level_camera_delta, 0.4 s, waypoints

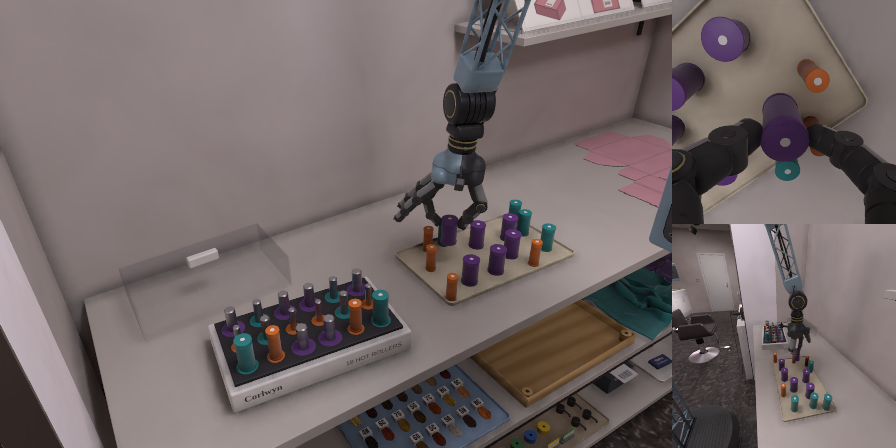R 232 622 1027, -7 100 2, -97 -7 23, 32, tips 0 -28 175, 30 116 164, 0 27 177, -30 115 165. Camera 750, -3 52 86, 100 5 0

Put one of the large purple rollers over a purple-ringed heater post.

R436451433500500500485t500512497i500487509m500483495r500489507
